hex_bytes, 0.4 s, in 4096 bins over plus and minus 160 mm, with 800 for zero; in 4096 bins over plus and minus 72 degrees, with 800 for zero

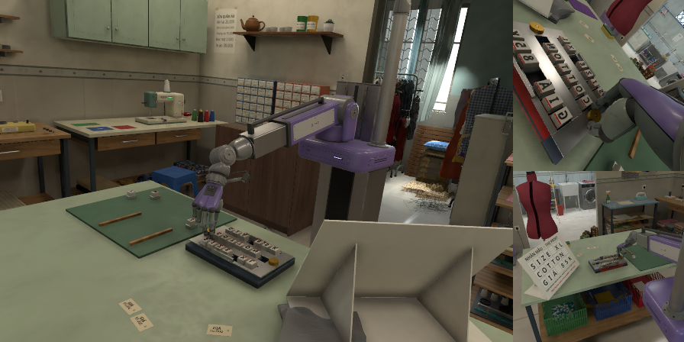R -101 471 987, -1 100 0, -25 0 -97, 23, tips 15 28 122, 24 65 123, 6 67 123, -9 32 78, -18 32 70. Base. Camera 518, 2 27 96, 100 -8 0

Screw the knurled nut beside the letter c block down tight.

7FE7F77FC802805A51F8E80C8887C97F579D7E17FF7D27E480E7F67D58157F37C2800800800
